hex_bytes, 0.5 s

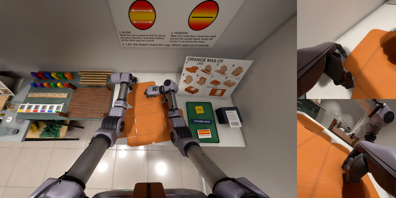R -10 764 319, -39 92 1, -92 -39 6, 0, tips 21 44 80, 20 39 121, 5 43 74, -11 40 66, -27 37 59. L -128 776 423, 16 96 -22, -26 -17 -95, 31, tips 16 -15 109, 24 -79 110, 5 -43 74, -11 -40 66, -27 -37 59. Base. Camera 779, 0 93 36, 100 0 0

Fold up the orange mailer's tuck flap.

800800800800800800FFF80080080080080080080080080080080080080080080082682A78C800800800B49800800800802812800800800800800800800800800800800800800
